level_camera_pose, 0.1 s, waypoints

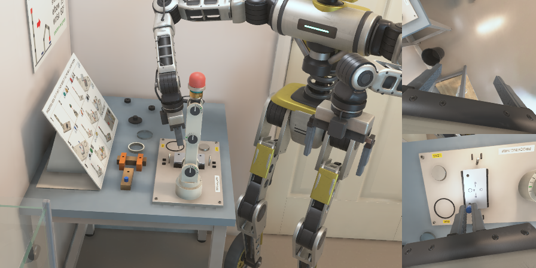R -5 849 1373, 21 98 3, 16 0 -99, 12. L 336 583 906, 0 100 0, 84 0 -55, 110. Base. Camera 936, 4 51 86, 100 -8 0
R499712593521598503516500401012 L584646476500600500584500445110 B500500500

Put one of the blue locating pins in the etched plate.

R499713593520598503515500401000
